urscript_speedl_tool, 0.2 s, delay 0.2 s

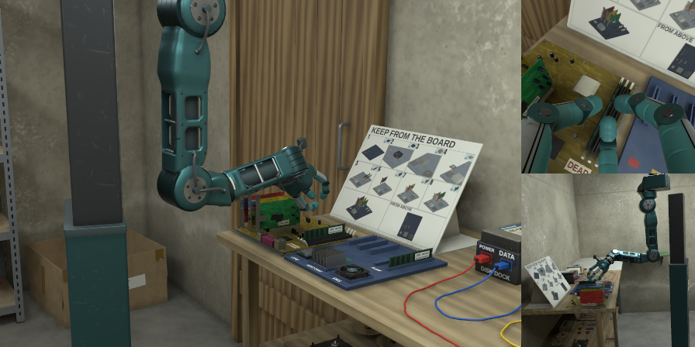R 140 406 1633, 50 62 60, 60 25 -76, 16, tips 0 -16 152, 14 8 153, -14 8 152. Base. Camera 522, 0 21 98, 100 0 0

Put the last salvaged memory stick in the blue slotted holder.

speedl(in_tool([-0.023, 0.018, 0.080, -0.37, -0.22, -0.13]), a=5)
rq_move(228)
set_thumb([0.000, 0.000, 0.000])
set_index([0.000, 0.000, 0.000])
set_middle([0.000, 0.000, 0.000])
set_base([0.000, 0.000, 0.00])
